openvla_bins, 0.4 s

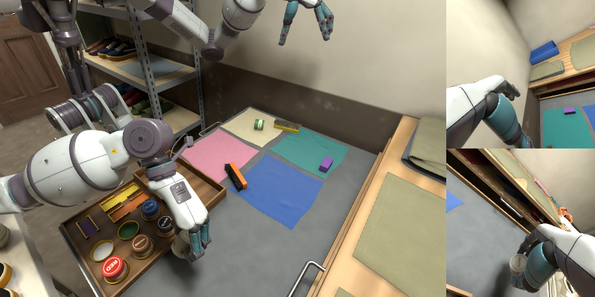R -86 212 506, -13 84 52, 67 46 -58, 42, tips 22 26 153, 30 89 154, 6 87 155. L 276 -381 740, 19 79 59, -94 -4 34, 119, tips 21 14 152, 30 -130 154, 6 -130 154. Base. Camera 606, -2 -77 -64

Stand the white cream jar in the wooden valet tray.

78 126 127 159 169 113 59 128 128 128 128 128 128 128 128 128 128 128 128 128 128 128 255 128 128 128 128 128 128 128 128 128 128 128 128
